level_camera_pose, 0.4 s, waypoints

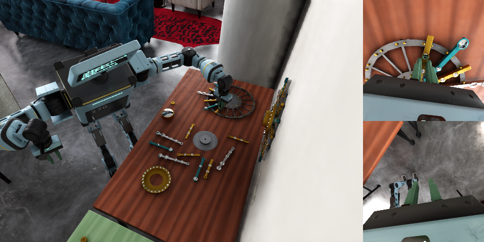R -584 922 596, 0 100 -1, -83 0 -56, 26. L 258 1085 1107, 0 100 -1, -75 1 66, 11. Base. Camera 1120, 0 74 67, 100 0 0
R354730399500600499417500444026 L565771527500600499425501566011 B500500500

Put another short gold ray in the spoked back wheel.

R354730399500600500417500444026 L564774526501600499425501566000 B499500500
